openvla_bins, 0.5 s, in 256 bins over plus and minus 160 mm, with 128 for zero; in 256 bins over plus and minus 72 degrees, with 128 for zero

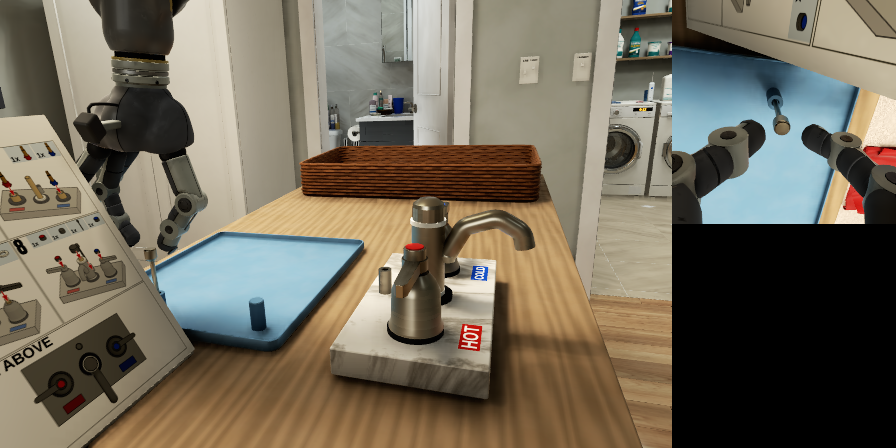R -233 9 583, -8 95 31, -97 -15 20, 28, tips 0 -27 176, 30 122 160, 0 24 178, -30 119 162. Base. Camera 1117, -5 -96 -28

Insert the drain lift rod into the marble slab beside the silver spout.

129 142 132 128 128 128 46 128 128 128 128 128 128 128 128 128 128 128 128 128 128 128
